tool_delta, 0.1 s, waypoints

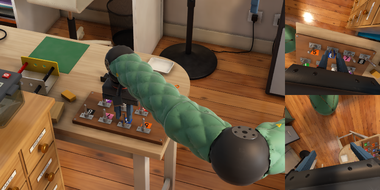R 347 733 1277, 0 100 0, -47 0 -88, 110. L -72 999 1054, 0 100 0, -94 0 34, 25. Camera 1056, -1 66 75, 100 2 0

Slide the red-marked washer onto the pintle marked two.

R500500499500500500500 L489492464500500500500
